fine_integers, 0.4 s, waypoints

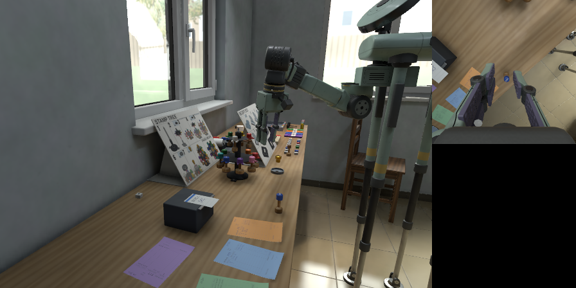R 540 526 239, 9 -10 -99, -72 -70 0, 30. Base. Camera 416 1380 436, 32 -91 -25, -94 -33 0
54037,52577,23888,28374,-12026,1939,3041,0,0,0

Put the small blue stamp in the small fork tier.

54082,52546,23886,28379,-12033,1926,3041,-2365,2587,-24
